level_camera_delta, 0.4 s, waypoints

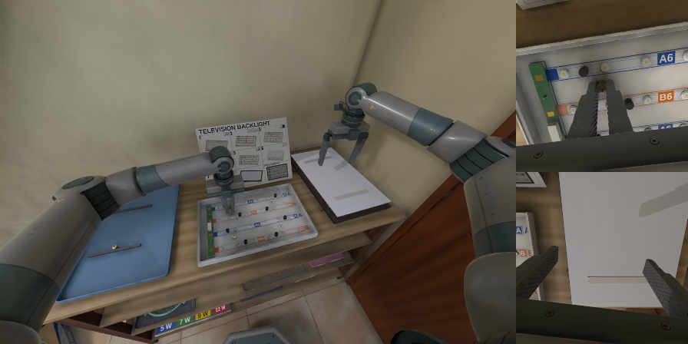R 327 438 570, 0 100 0, 99 0 14, 128. L -118 589 436, 0 100 0, 97 0 25, 13. Base. Camera 610, 0 66 75, 100 0 0

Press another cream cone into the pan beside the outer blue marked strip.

R500499499500500500500 L501497499500500500515 B500500500
